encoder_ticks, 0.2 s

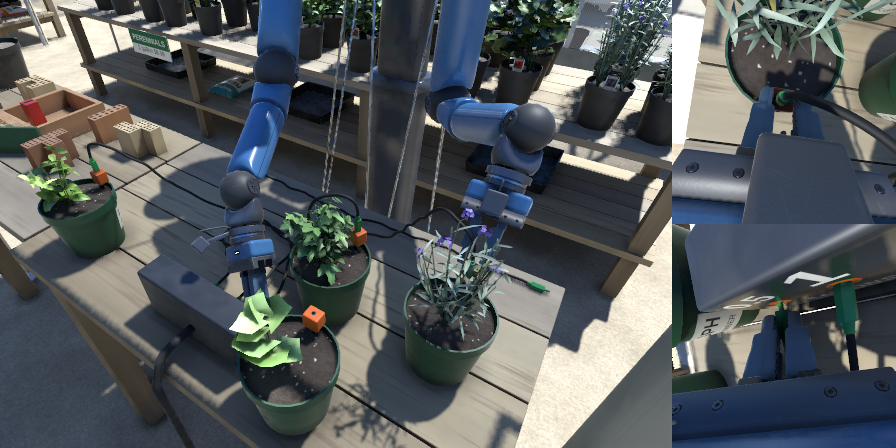R joints -25 26 50 29 -35 -163, 636 111 58, 49 54 -69, 0 -79 -62, 11. L joints 43 -7 121 24 -85 -38, 431 415 186, 61 0 -80, 0 -100 0, 22. Torso joints 819. Base. Camera 946 491 669, -63 -42 -65, -56 83 0
1766,2348,2611,2383,1647,193,11,2533,1963,3429,2325,1078,1611,22,819,0,0,2048

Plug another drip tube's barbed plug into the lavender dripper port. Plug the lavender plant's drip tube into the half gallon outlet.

1771,2396,2519,2410,1707,157,0,2527,1969,3420,2320,1080,1615,22,819,0,0,2048
